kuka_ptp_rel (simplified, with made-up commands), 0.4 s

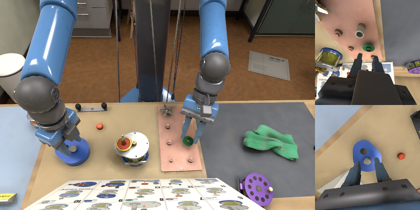R joints -7 24 53 0 -77 -66, 557 -160 59, 0 0 -100, -95 30 0, 38. L joints 1 -6 86 10 -53 159, 485 189 57, 45 -14 -88, 28 96 0, 30. Torso joints 845. Base. Camera 797 94 600, -61 -3 -79, -10 99 4

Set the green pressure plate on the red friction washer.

R: PTP_REL {A1 -0.01, A2 -0.10, A3 0.20, A4 0.00, A5 -0.08, A6 0.01}
L: PTP_REL {A1 -0.23, A2 0.95, A3 -4.50, A4 0.38, A5 3.56, A6 -0.54}
